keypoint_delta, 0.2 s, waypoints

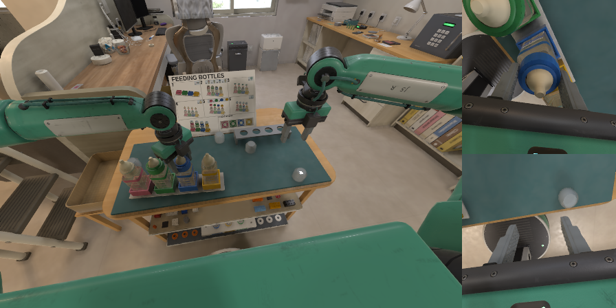R 205 348 364, 0 100 1, 99 0 16, 61. L -168 422 315, 0 100 0, 55 0 84, 55. Base. Camera 1286, 0 76 64, 100 0 0

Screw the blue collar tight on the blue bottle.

R500500500 L499501500521500472480499528 B500500500
